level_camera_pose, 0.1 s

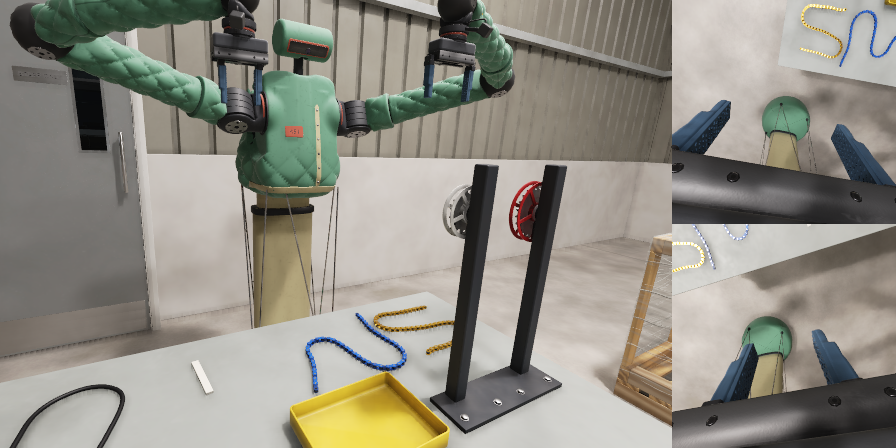R -210 -79 808, 0 100 0, -90 0 -43, 60. L 276 -122 939, 0 100 0, -91 0 -42, 110. Camera 1275, 1 23 97, 100 -4 0
R447480452500600500410500457060 L569469485500600500409500458110

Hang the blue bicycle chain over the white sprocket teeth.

R455490449500600500411500454034 L569470485500600500409500458110
